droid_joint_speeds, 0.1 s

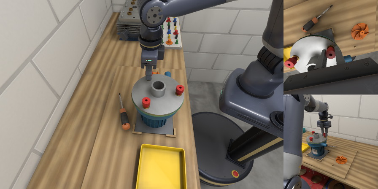R joints -41 38 65 0 78 -166, 454 343 215, 0 0 -100, 46 -89 0, 25. Torso joints 518. Base. Camera 262 693 596, 33 -52 -78, -85 -53 0

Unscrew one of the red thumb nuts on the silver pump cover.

[0.01, -0.02, 0.00, 0.02, -0.01, 2.16, 0.68, 0.000, 0.000, 0.000, 0.00]
